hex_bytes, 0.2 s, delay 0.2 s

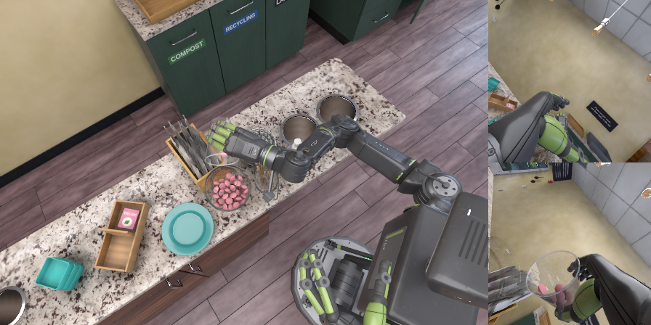R -107 699 391, -53 52 67, -75 -65 -9, 68, tips 14 6 125, 22 91 126, 4 86 125, -12 84 122, -27 86 109. L 128 473 39, 11 2 99, 98 17 -12, 96, tips 15 12 123, 21 -106 124, 4 -106 125, -13 -107 122, -28 -104 102. Camera 1019, -6 91 41, 100 7 0

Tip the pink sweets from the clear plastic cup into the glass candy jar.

80B80B7DE7CA7A27C573A800800800800800800800800800800800800800800800800800800800800800000800800800800800800800800800800800800800800800
